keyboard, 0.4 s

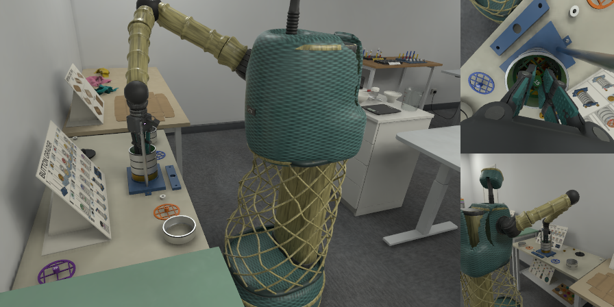R -328 559 1122, 1 100 0, -59 0 -81, 17. Base. Camera 698, 2 45 89, 100 -4 0

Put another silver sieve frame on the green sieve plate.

> a1 r38 z23
